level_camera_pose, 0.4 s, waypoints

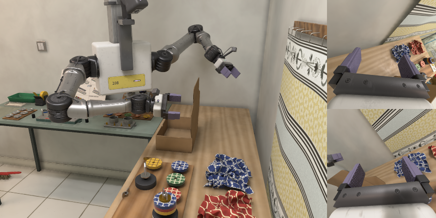R 58 391 1101, 100 6 -7, -9 45 -89, 94. L 372 324 1428, 54 55 -64, -66 -20 -73, 94. Base. Camera 706, 0 34 94, 100 1 0
R515598525600506493491545411094 L593581607554555436434480427094 B500500500

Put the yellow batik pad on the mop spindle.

R506625522584543468452532418094
